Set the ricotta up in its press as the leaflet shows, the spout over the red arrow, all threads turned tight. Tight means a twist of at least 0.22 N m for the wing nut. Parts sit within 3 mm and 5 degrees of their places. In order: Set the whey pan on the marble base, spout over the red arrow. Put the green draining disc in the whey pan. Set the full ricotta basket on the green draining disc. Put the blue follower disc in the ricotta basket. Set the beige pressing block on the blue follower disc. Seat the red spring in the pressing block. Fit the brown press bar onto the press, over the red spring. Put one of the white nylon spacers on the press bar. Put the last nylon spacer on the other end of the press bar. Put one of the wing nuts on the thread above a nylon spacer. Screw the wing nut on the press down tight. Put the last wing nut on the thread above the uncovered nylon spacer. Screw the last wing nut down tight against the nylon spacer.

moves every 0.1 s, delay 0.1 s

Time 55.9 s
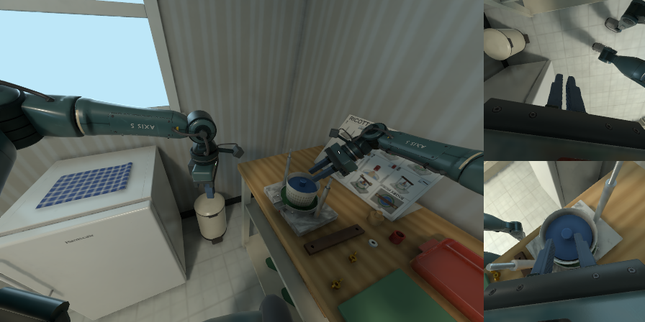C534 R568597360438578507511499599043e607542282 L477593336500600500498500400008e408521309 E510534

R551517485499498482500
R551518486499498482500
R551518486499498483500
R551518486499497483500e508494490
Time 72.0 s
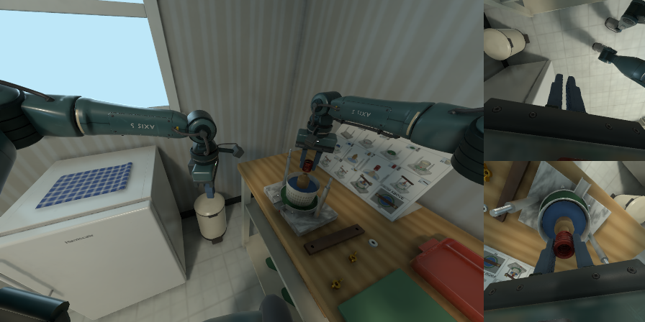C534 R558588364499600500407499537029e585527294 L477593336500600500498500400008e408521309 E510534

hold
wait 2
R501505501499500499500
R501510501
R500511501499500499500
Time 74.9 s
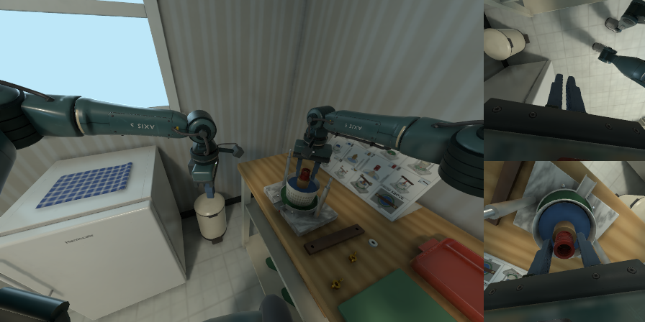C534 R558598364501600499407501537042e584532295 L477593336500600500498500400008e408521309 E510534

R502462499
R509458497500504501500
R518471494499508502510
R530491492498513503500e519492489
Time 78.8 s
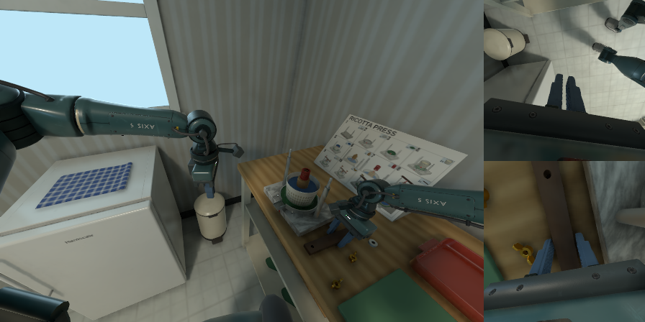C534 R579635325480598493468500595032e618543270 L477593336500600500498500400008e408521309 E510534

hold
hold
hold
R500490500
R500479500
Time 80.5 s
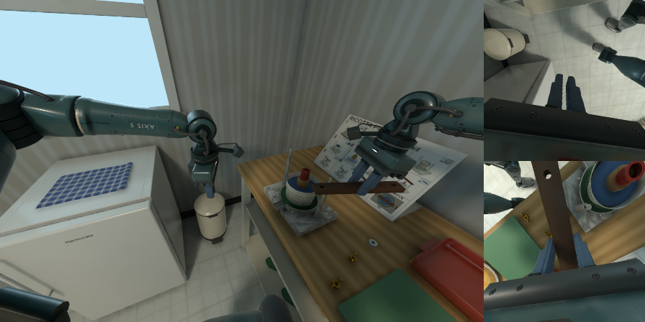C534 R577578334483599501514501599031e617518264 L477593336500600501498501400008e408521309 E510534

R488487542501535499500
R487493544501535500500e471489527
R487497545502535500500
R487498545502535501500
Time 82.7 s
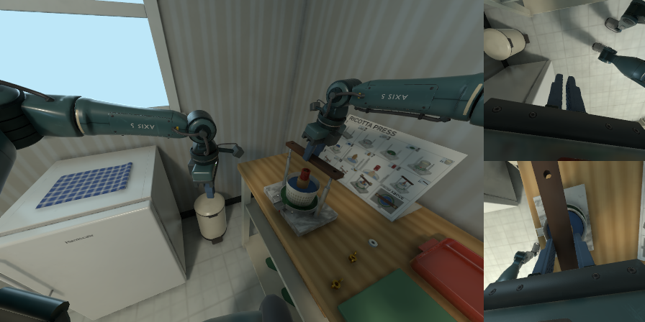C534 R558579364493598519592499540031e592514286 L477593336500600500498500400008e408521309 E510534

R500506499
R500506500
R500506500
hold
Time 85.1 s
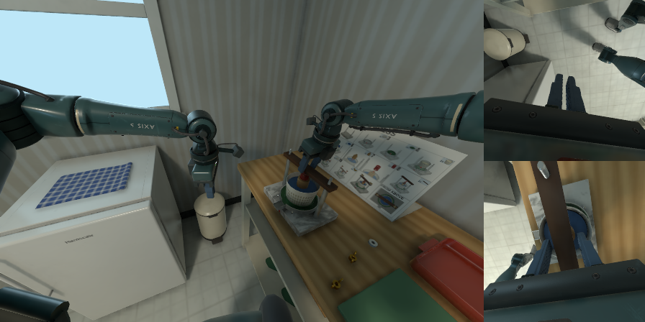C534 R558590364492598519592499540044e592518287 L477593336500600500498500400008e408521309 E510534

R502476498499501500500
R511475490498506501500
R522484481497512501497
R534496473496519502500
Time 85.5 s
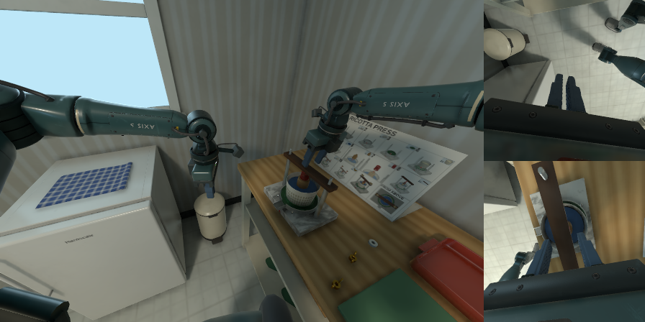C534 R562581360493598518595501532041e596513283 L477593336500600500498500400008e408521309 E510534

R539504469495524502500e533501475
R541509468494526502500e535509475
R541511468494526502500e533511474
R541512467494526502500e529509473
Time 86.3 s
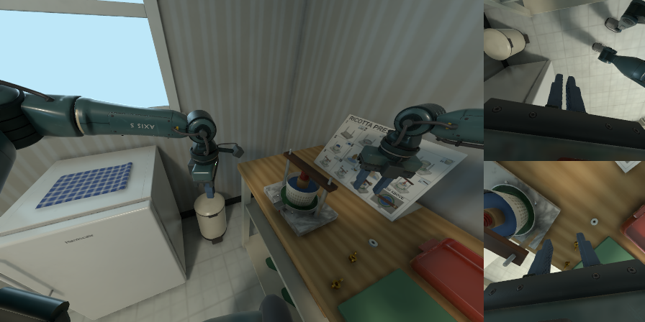C534 R596589333498600507591505459041e621521259 L477593336500600500498500400008e408521309 E510534

R535526472495526500500e518521477
R528535478496523499500e513522485
R522543484496518499500
R513549490498510500500
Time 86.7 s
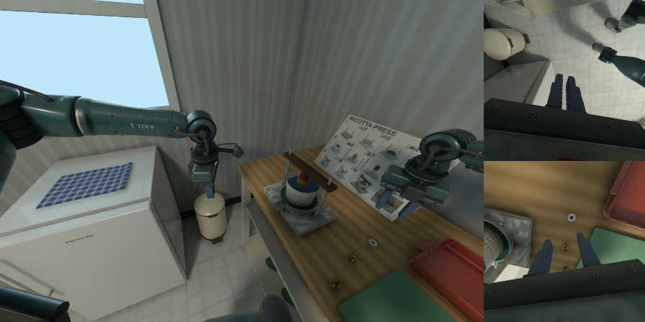C534 R608603323500600501573501431041e627530252 L477593336500600501498501400008e408521309 E510534

R506550496499504500500
R502543499e500519506
R500532500e499517507
R499518500
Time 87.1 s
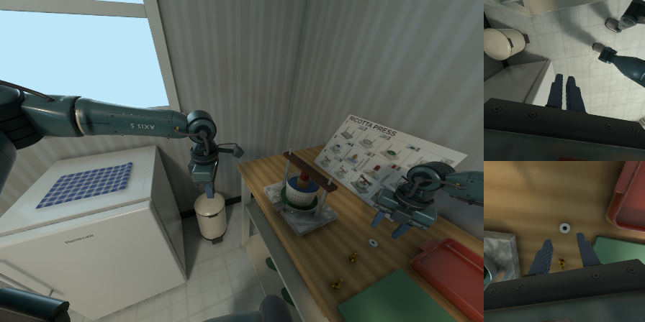C534 R609621321500600499570500429041e627538254 L477593336500600500498500400008e408521308 E510534

hold
R500500501
hold
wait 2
R500511499
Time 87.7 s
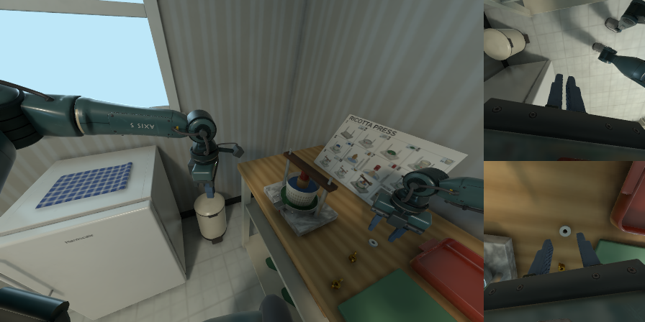C534 R609622322500600500570500429041e627538255 L477593336500600501498501400008e408521309 E510534

R499522498
R499527498
R499523499
R500520499
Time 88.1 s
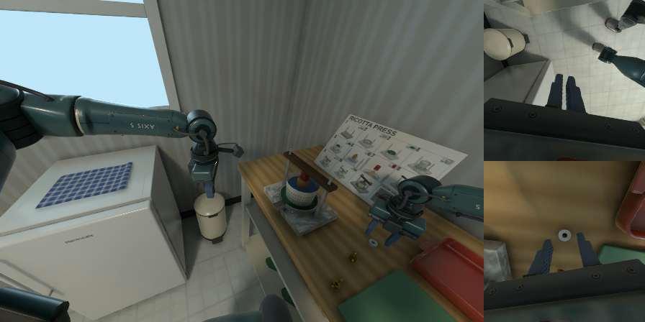C534 R609631321500600500570500429041e626542257 L477593336500600500498500400008e408521309 E510534

R500516500
R500509500
R500503500
hold
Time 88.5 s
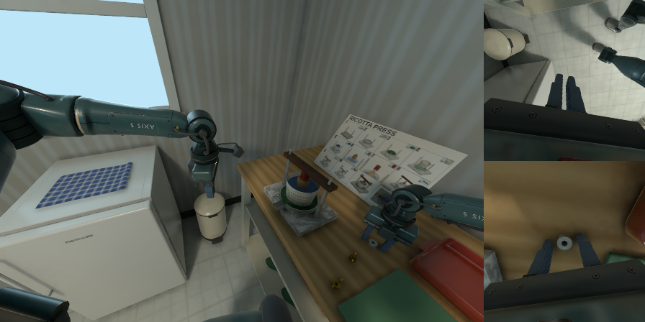C534 R609636321500600500570500429041e626543258 L477593336500600501498501400008e408521309 E510534

hold
R500502500501500500460
hold
hold
R500502500500500501500
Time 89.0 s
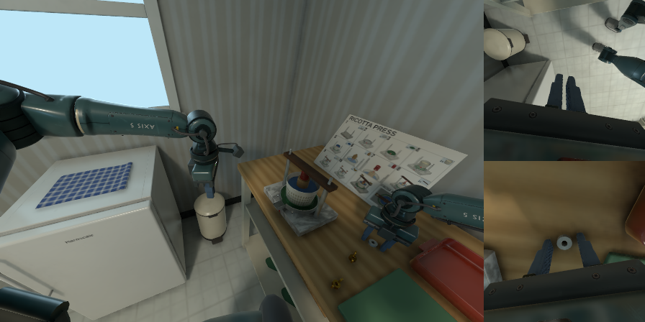C534 R609636321501600500570500429041e626543258 L477593336500600501498501400008e408521309 E510534

hold
hold
hold
hold
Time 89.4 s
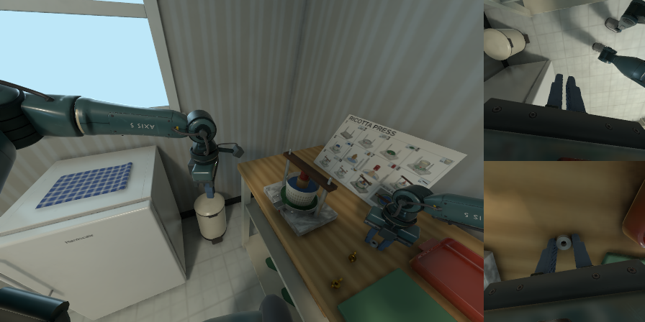C534 R609636321500600500570500429023e626543258 L477593336500600501498501400008e408521309 E510534

hold
hold
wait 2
R499492500
R498481501
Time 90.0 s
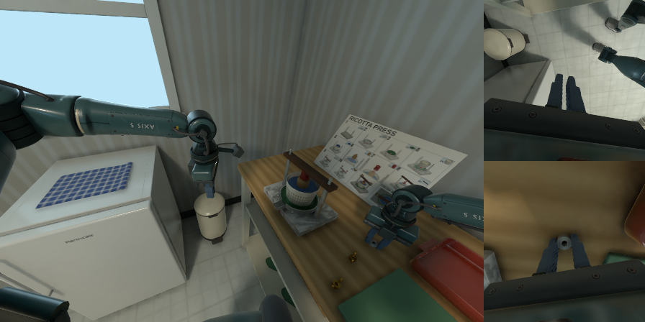C534 R609635321500600500570500429023e626543257 L477593336500600500498500400008e408521309 E510534

R492468502500499500500
R484460504500498500500
R476456507500497500500e497481503
R471457508499497500500e494480508
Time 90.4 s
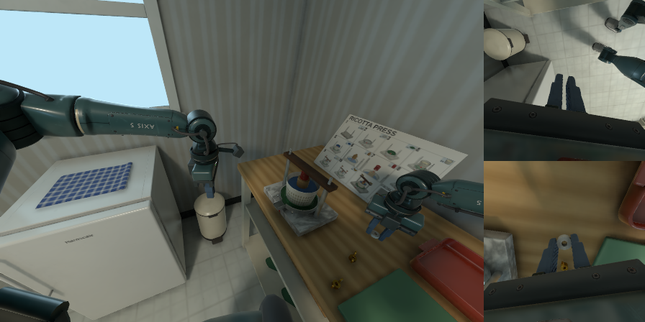C534 R603620323500600501572501431023e626537256 L477593336500600500498500400008e408521309 E510534

R467458509499497500500e491481513
R466458510500496500500e490481513
R466458510500496500500
R466458509500497500500
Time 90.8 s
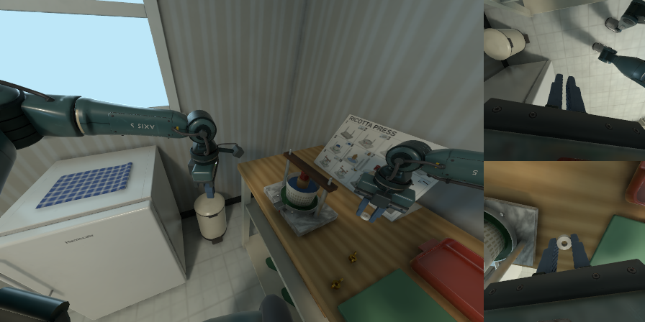C534 R589602327500600500575500434023e622529262 L477593336500600500498500400008e408521309 E510534

R466458510500497500500
R466459510500496500500
R465460510499496500500
R466462510499497500500
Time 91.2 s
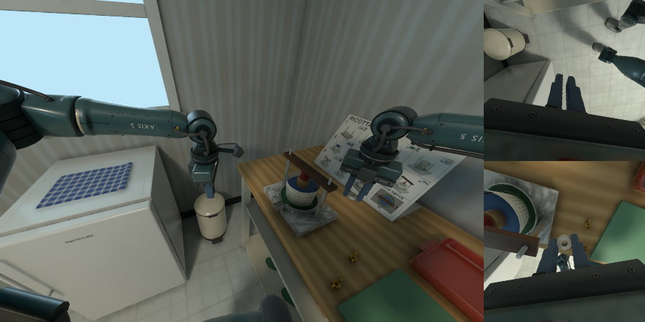C534 R575585332500600500579500438023e615522269 L477593336500600500498500400008e408521309 E510534

R471475508500498500500
R479490506500498500500
R490499503
R497501501
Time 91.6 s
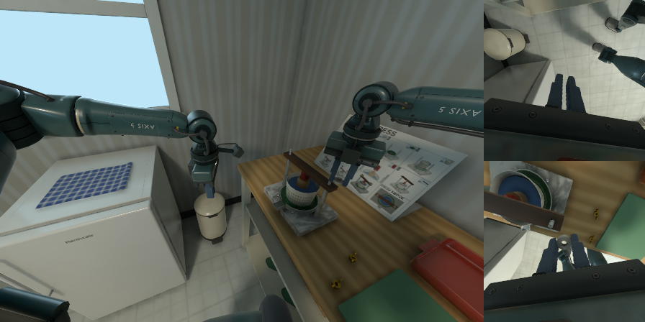C534 R566578334500600500580499440023e609518274 L477593336500600500498500400008e408521309 E510534

hold
hold
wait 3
R501500509
R502500517
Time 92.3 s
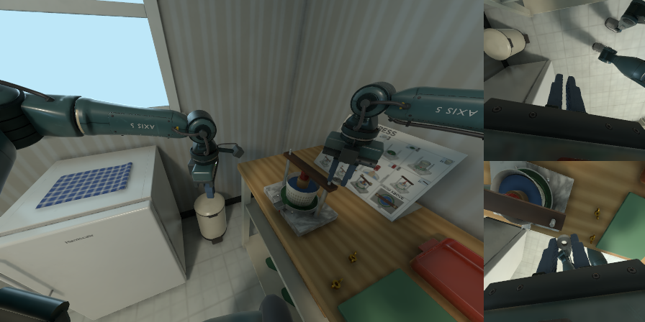C534 R566578336500600500580500440023e609519274 L477593336500600501498501400008e408521309 E510534

R502501520
R502502516501500501500
R502504509
R501506503
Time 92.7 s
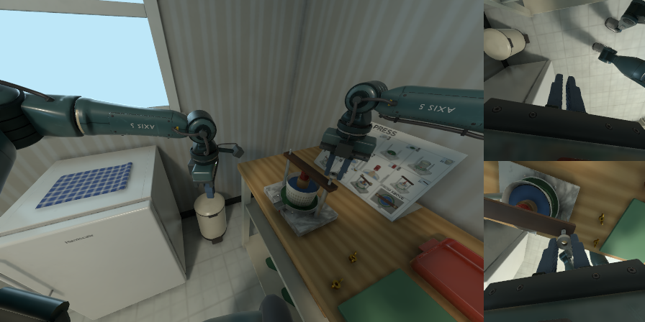C534 R567579342499600500580501440023e606520278 L477593336500600500498500400008e408521309 E510534

R500506501
R500506500e499498500
R500506500
R500505500
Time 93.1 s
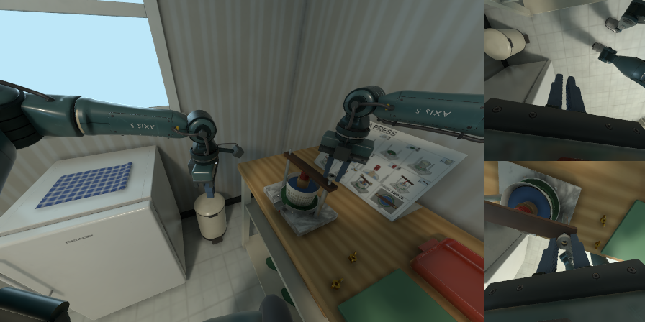C534 R567582342499600500580501440023e606520278 L477593336500600500498500400008e408521309 E510534

hold
hold
hold
R500506500
R500512500
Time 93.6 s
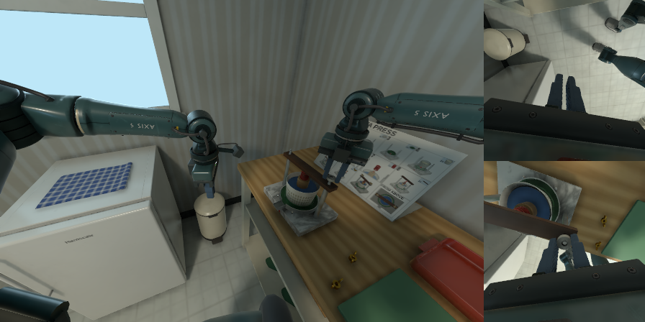C534 R567582342499600500580501440023e606521278 L477593336500600500498500400008e408521309 E510534

R500514500
R500510500
R500505500
hold
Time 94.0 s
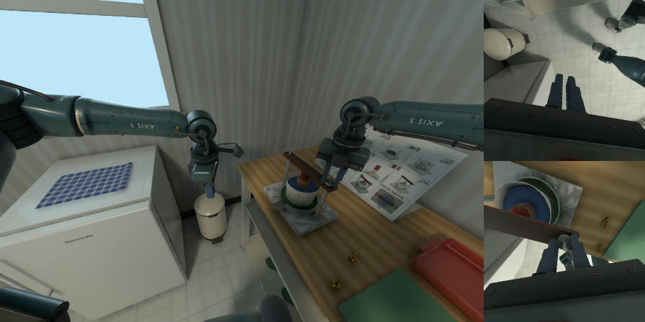C534 R567587342499600500580501440023e606522278 L477593336500600501498501400008e408521309 E510534

R500502500
hold
hold
R500501500
R500500500500500500511
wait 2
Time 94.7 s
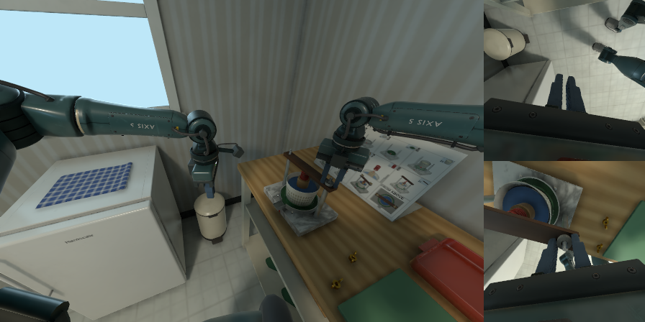C534 R567587342500600500580500440034e606522278 L477593336500600500498500400008e408521309 E510534

hold
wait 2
R500490500
R502479499
R508470494500502499500
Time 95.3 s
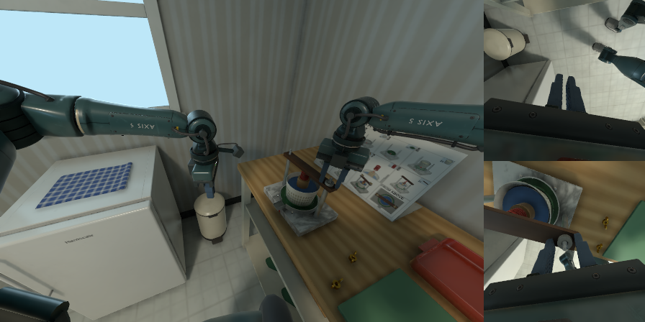C534 R567584342499600500580501440034e606521278 L477593336500600500498500400008e408521308 E510534

R517470487499505498508
R530481477498508498500
R540497470498510497500
R545508467498511496500
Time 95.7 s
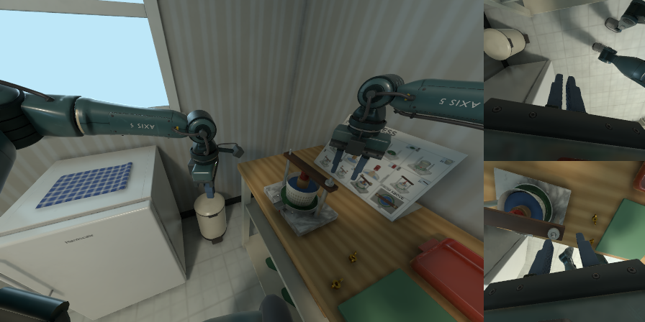C534 R576575335502600499575498434042e614518269 L477593336500600500498500400008e408521309 E510534

R545511467498511496500
R544512467498511496500e524507464
R544513467499511496500
R544513467499511496500
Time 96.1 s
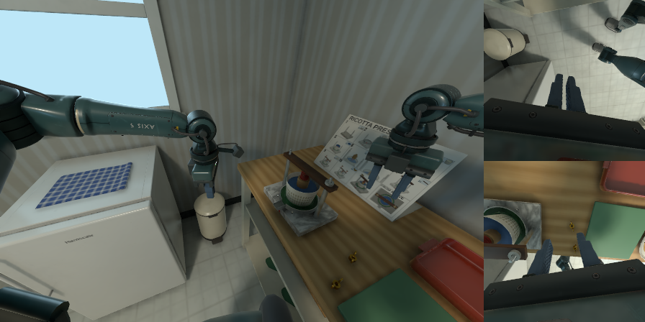C534 R594579321507600496563492423042e624522253 L477593336500600500498500400008e408521309 E510534

R544513466499512496500
R544513467499511496500
R544513467499511495500
R545512467499511495500
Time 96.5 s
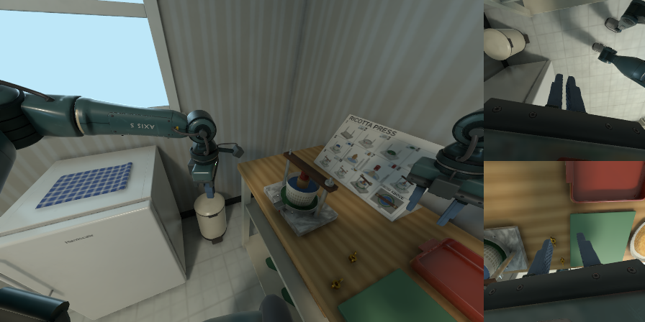C534 R613585307512599493549488414042e631530237 L477593336500600500498500400008e408521309 E510534

R545512467499511495500
R544513467499511495500
R543513467499511495500
R543512466500511495500
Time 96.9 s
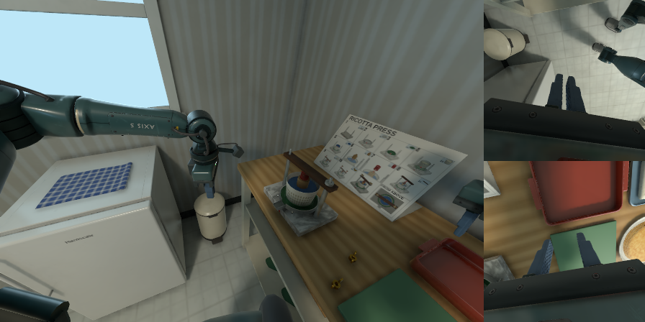C534 R631590292517598490534484407042e634539222 L477593336500600500498500400008e408521309 E510534

R542512465500511495500
R540513462500511495500
R538513461501511495500
R536513458501511495500
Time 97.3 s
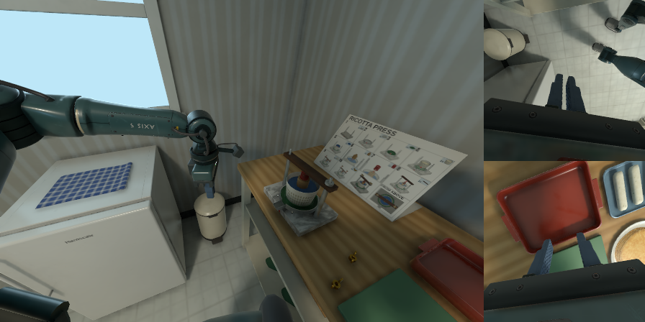C534 R648595277522597487518483403042e632549207 L477593336500600500498500400008e408521309 E510534

R534512457500511494500
R532513455500511494500
R531512455501511494500
R531512455501511495500
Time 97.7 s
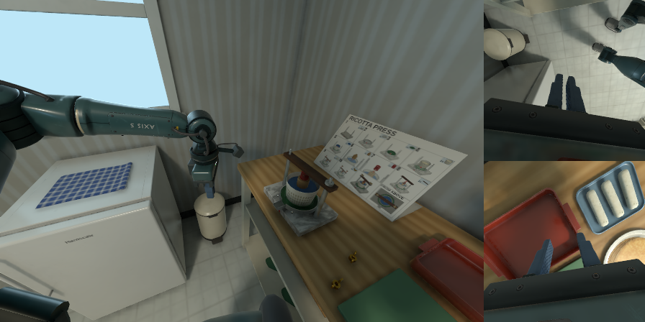C534 R662601258527595484501483401042e627557193 L477593336500600500498500400008e408521308 E510534

R531512455501510495500
R530513455501510494500
R530513455502511494500e484511477
R531512454502511494500e485511481
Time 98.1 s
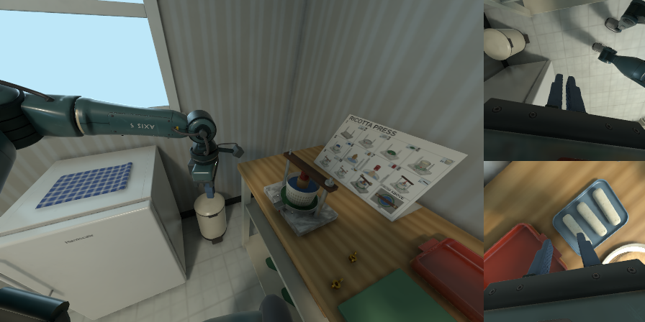C534 R675606239532593481485486402042e620561183 L477593336500600500498500400008e408521309 E510534

R531512455502510494500e486509483
R530512455502510494500e488506486
R530512455502510494500e489506488
R531512454502510494500e491506491
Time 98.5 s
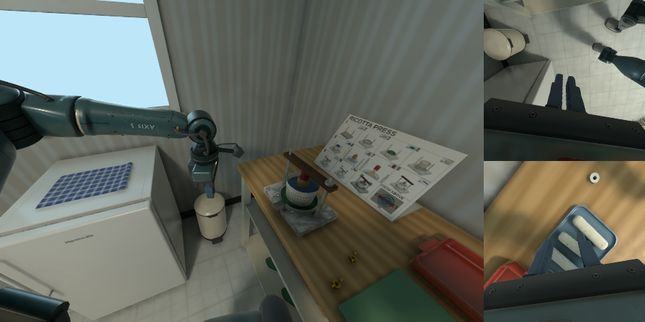C534 R687611219536591479469490406042e615564177 L477593336500600500498500400008e408521309 E510534

R531513454502510493500e493507494
R530514456502510493500
R528517458502510494500
R522519467502508495500
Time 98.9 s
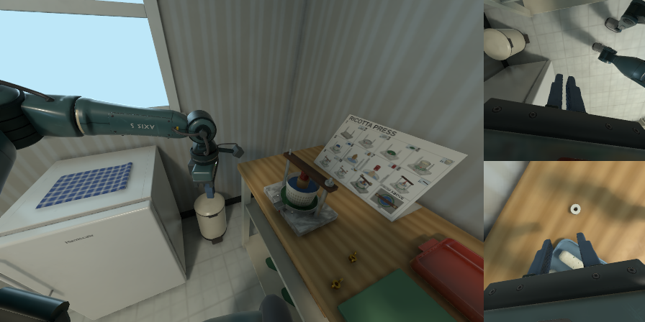C534 R700617200541588476455496411042e613566175 L477593336500600501498501400008e408521309 E510534

R515520479502505496500
R507513491
R502505498
hold
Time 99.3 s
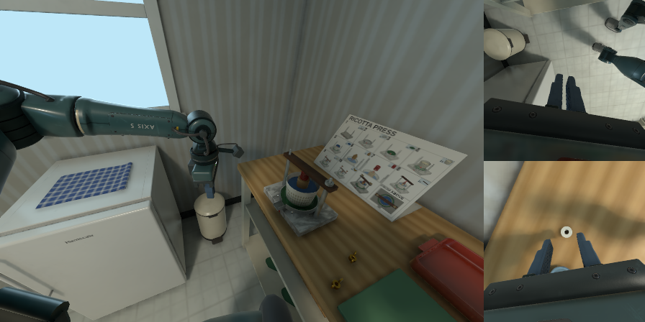C534 R705623192543587475449500414042e613567176 L477593336500600500498500400008e408521309 E510534

hold
hold
R504510497e503505505
R508519494e503508508
R509522493
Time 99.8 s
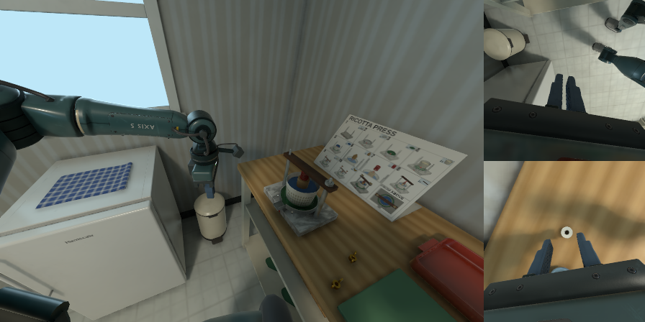C534 R706626191543587475449500414042e614569178 L477593336500600500498500400008e408521309 E510534

R508519494
R507516495
R507513496
R505508498
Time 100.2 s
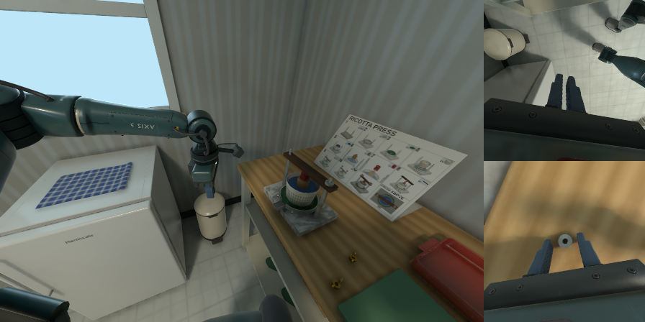C534 R709633189543587475450500414042e616571181 L477593336500600501498501400008e408521309 E510534

hold
R501503499
hold
R501503499500500500460
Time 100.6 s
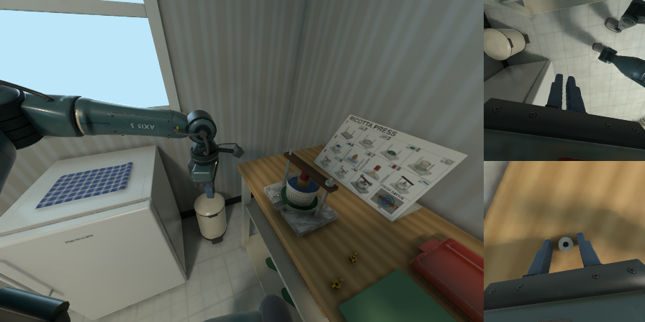C534 R710634189543587475449500414042e616570182 L477593336500600500498500400008e409521309 E510534

R501503499500500500460
R501503500501500499461
R502503502501500499500
hold
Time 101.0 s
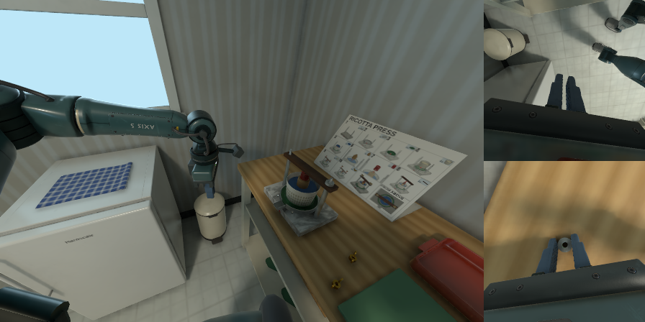C534 R710634188543586474449499414023e616570182 L477593336500600500498500400008e409521309 E510534

R502503501
hold
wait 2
R501493501
R500482502501499500500
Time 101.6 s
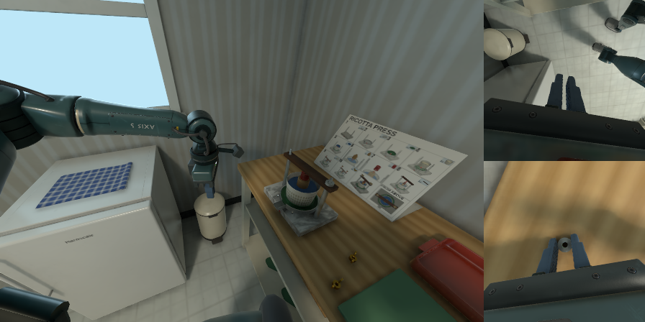C534 R710633188543586474449500414023e616570181 L477593336500600500498500400008e408521309 E510534

R495469506500498501500e496492490
R487463513500496502500e493492487
R477468525500493502500e491494485
R469477536500490503500e491495486
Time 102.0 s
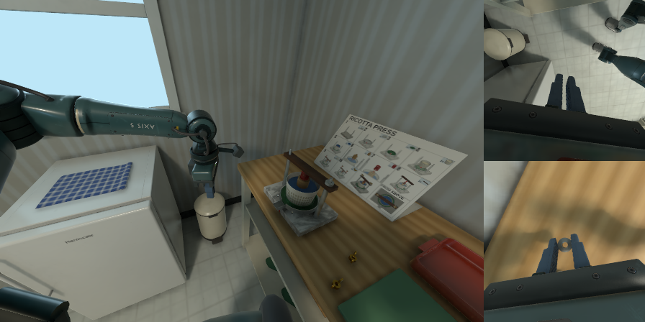C534 R705620194543587477454499411023e613567176 L477593336500600501498501400008e408521309 E510534

R465485541500489504500e492497489
R463489543500489504500e494499493
R462491544500489504500e496500496
R462491544500489504500e499498498
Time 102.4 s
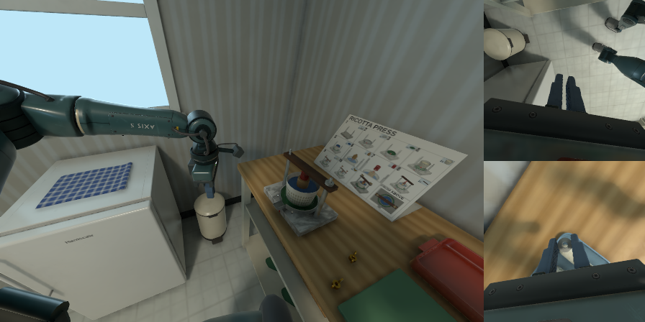C534 R690614212542589484469497405023e610566172 L477593336500600501498501400008e408521309 E510534

R463491544500489504500e502498501
R463491544501488503500e504499504
R463491544501488503500e505499505
R462491544500489503500e508498508
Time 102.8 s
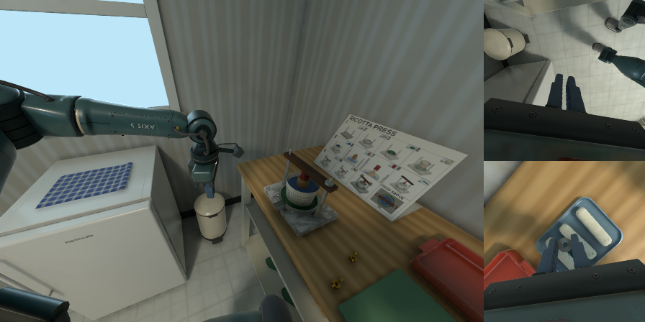C534 R675610230540591491485497401023e611565173 L477593336500600500498500400008e408521309 E510534

R462491544500489503500e511497512
R463491544501488503500e513496515
R463490543501488502500e514495516
R463490543501489502500e517492521
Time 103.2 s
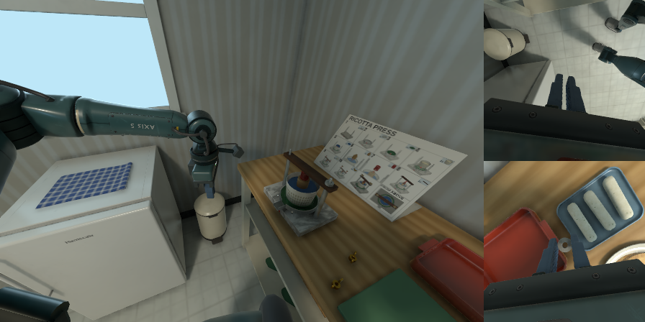C534 R660606249538592498502497400023e617564179 L477593336500600500498500400008e408521309 E510534

R463490543501489502500e518491524
R464490543501489502500e519489527
R463490543501488501500e519487530
R463490543501488501500e519483534
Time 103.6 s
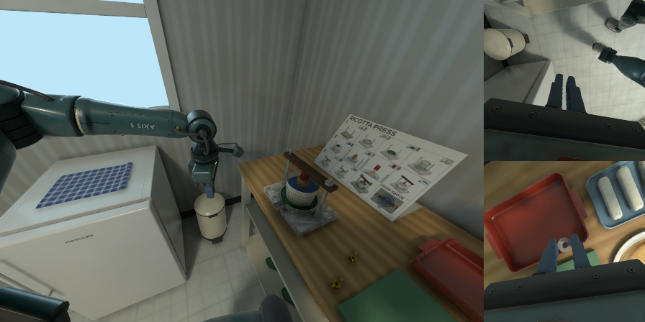C534 R645602267536593505518499402023e624559190 L477593336500600501498501400008e408521309 E510534

R463490543501488501500e518481538
R464490543501489501500
R463491543501489501500
R463490544501488501500
